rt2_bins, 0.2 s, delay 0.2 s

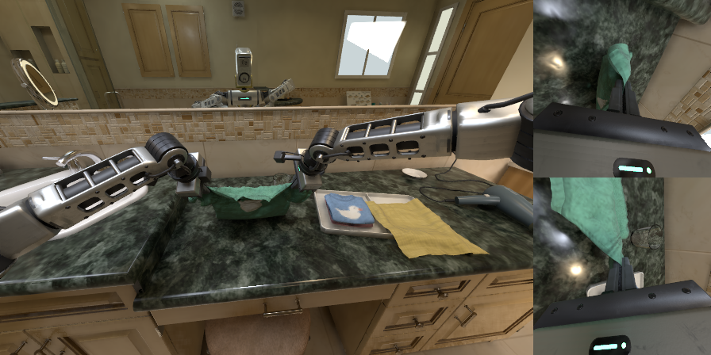R 628 -131 169, 59 14 -80, 80 5 60, 2. L 620 146 169, 60 -11 -79, 80 1 60, 2. Base. Head -4 28. Camera 131 -6 463, 88 -6 -47, -7 -100 0

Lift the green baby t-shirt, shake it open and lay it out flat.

0 114 128 116 127 130 126 255 114 128 116 128 130 128 255 128 128 128 128 128
